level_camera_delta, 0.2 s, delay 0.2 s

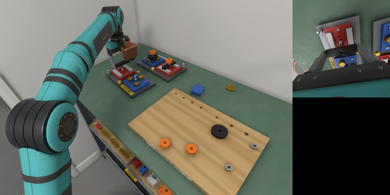R -168 464 787, 0 100 -1, 78 0 63, 88. Camera 560, -6 68 73, 100 8 0

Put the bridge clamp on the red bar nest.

R493508508501501500490
